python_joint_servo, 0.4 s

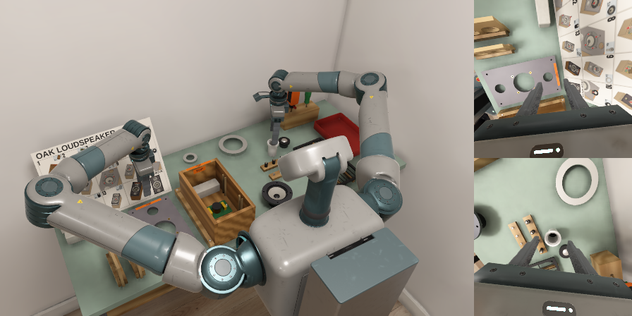R joints 108 39 -119 82 -73 75 -25, 691 -314 908, 0 0 -100, 89 -46 0, 75. L joints 113 48 -112 110 -84 77 -30, 605 270 958, 14 0 -99, 99 1 14, 55. Torso joints 635. Base. Camera -396 460 1990, 64 -36 -68, -47 -88 2
right.servo_j([1.890, 0.687, -2.076, 1.438, -1.277, 1.315, -0.444])
right.gripper.move(0.075)
left.servo_j([1.974, 0.837, -1.947, 1.917, -1.467, 1.338, -0.526])
left.gripper.move(0.055)
torso.move(0.635)
base.move(0.000, 0.000, 0.000)

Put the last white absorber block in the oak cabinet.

right.servo_j([1.891, 0.687, -2.076, 1.437, -1.277, 1.316, -0.444])
left.servo_j([1.940, 0.985, -1.987, 1.773, -1.446, 1.375, -0.831])
left.gripper.move(0.059)
